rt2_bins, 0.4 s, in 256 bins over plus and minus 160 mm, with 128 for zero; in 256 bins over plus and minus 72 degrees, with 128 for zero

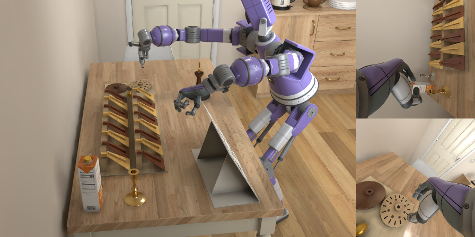R 594 -499 181, 0 0 -100, -30 -96 0, 45, tips 15 17 124, 24 77 125, 6 77 125, -10 40 66. L 752 395 333, 56 30 -78, -56 83 -8, 9, tips 17 -29 107, 18 -64 107, 6 -43 75, -10 -40 66. Base. Camera 1366 1693 1147, -36 -79 -50, -91 41 1

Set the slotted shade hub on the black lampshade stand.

0 128 128 128 128 128 128 134 128 128 128 128 128 128 128 128 128 128 128 128 128 128 128 128 128 128 228 128 128 128 128 128 128 128 128 128 128 128 128 137 109 127
